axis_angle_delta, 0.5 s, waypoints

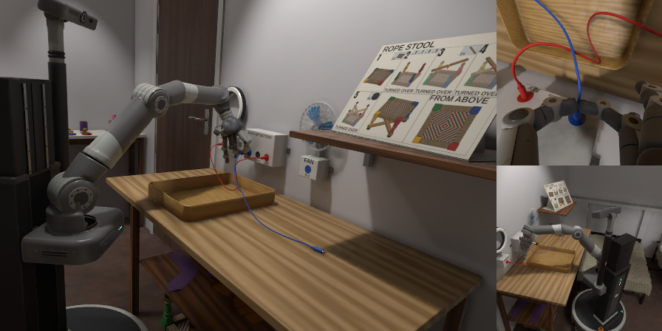R 568 518 161, 47 -6 -88, -58 73 -35, 0, tips 0 -14 159, 30 98 175, 0 8 160, -30 99 175. Base. Camera 569 -978 439, 2 98 -22, 100 0 8

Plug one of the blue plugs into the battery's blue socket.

position: -1.2 -0.3 1.6; rotation: 0.89 0.46 0.06 5.0; gripper: 2.4; thumb: 0.0 -1.0 -0.1; index: 0.0 2.7 -1.8; middle: 0.0 1.4 0.0; ring: 0.0 2.5 -1.7
base: 0.0 0.0 0.0
